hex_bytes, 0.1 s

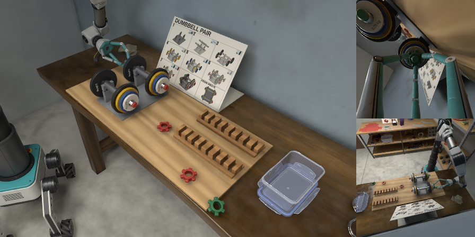R -257 702 1206, 70 14 -70, 67 21 71, 41, tips 0 -27 199, 23 14 199, -23 13 200. Base. Camera 797, 0 66 75, 100 0 0

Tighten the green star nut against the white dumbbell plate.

80080781B80D80D730C50800800800800800800800800800800800800
